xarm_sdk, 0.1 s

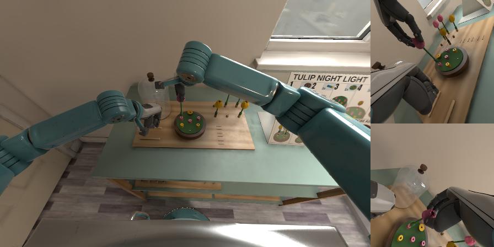R 537 28 191, 2 2 -100, 98 19 3, 19, tips 14 31 124, 23 65 125, 5 66 125. L 466 127 96, 0 0 -100, -88 47 0, 0, tips 21 -44 80, 18 -47 124, 6 -43 74. Base. Camera 144 2 547, 59 1 -80, 2 -100 0
right.set_servo_cartesian([537.4, 28.0, 190.7, 178.5, -1.1, 101.1])
right.set_gripper_position(172)
right.move_thumb(14.2, 31.4, 123.6)
right.move_index(23.3, 65.4, 125.0)
right.move_middle(5.5, 66.3, 124.7)
left.set_servo_cartesian([466.2, 127.4, 96.0, -179.8, -0.2, -117.9])
left.set_gripper_position(0)
left.move_thumb(21.3, -44.0, 80.4)
left.move_index(17.7, -46.8, 124.2)
left.move_middle(5.9, -43.3, 74.4)
base.move(0.0, 0.0, 0.0)

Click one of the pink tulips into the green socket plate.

right.set_servo_cartesian([537.4, 28.0, 185.7, 178.5, -1.2, 101.1])
right.set_gripper_position(40)
right.move_thumb(17.4, 64.5, 108.6)
right.move_index(21.7, 48.7, 119.2)
right.move_middle(5.9, 48.5, 116.8)
left.set_servo_cartesian([466.2, 127.3, 95.9, -179.8, -0.2, -117.9])
left.move_thumb(21.2, -44.6, 80.1)
left.move_index(17.6, -47.4, 124.7)
left.move_middle(6.6, -42.9, 75.2)
base.move(0.0, 0.1, 0.0)
